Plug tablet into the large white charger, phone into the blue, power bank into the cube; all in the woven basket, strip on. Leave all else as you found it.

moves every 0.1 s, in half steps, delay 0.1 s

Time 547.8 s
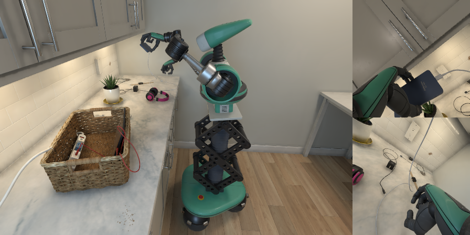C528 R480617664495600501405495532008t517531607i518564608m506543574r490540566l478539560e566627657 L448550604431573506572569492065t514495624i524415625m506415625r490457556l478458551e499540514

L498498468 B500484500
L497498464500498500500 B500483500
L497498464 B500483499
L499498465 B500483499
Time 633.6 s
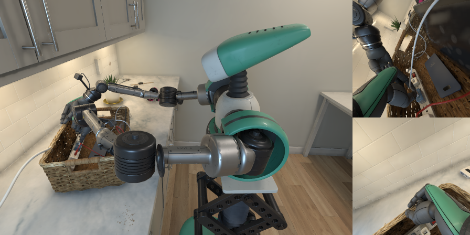C528 R376608439474555421416527547000t515537625i516557625m506544574r490540566l478539559e487598492 L397620427459591496523506403000t516462624i518448625m506456566r490459559l478459554e474574342

Lt502482493i503518492m500499499
hold
Lt502481492i499520490m500500498r500499499l501499499
Ri500499500
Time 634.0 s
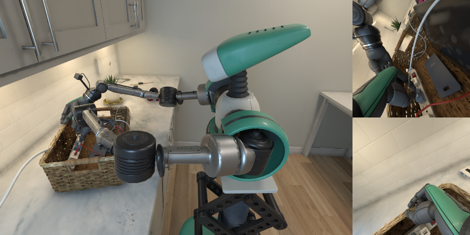C528 R376608439474555421416527547000t515537625i516557625m506544574r490540566l478539559e487598492 L397620427459591496523506403000t513460623i518447625m506455565r490458558l478459553e474574342

Lt505479491i505523489l500499499
L488508499t505478490i505524488
L488512499t505477490i505525488m500500501
L487514500t505476489i505526487
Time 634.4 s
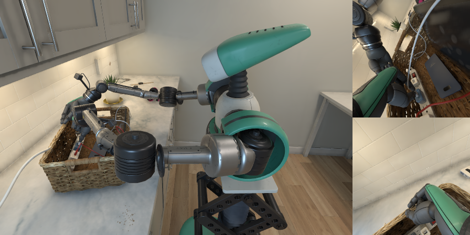C528 R376608439474555421416527546000t515537625i516556626m506544574r490540566l478539559e487598491 L397620427458591496523506403000t513460623i516447625m506455564r490457557l478458552e474574342

L486518498t506475488i506527486
L486520498t506473488i506528485
L485522496t506473487i506529484
L483524497t506472486i506530483
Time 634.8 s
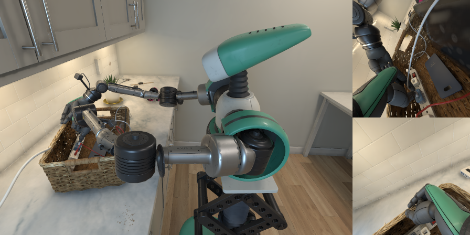C528 R376608439474555421416527546000t515537625i516557626m506544574r490540566l478539559e487598491 L396620427458591496523507403000t512460623i516447625m506455564r490457557l478458552e474575342

Rr500500501 L481526498t507471485i507531482m500500499
L483524497t507470485i507532482
Lt507469484i507533481
Lt507468483i507534480r500500499
hold
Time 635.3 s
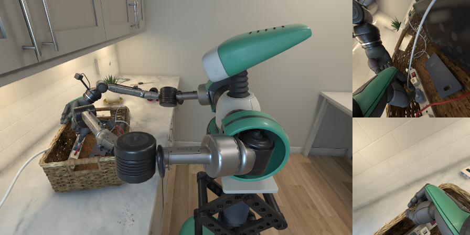C528 R376608439474555420416527546000t515537625i516557626m506544574r490540567l478539559e487598491 L396621427458591497523507403000t513460623i517448625m506455564r490457556l478458552e474575343

Lt507465481i507535477m500500499
L483524497i508536477
Rr501501501 L483526497t508464480i508537476
L483530497t508463479i508538475
Rr500501500 L480532496
Ri500498499 L479534497
L479536497
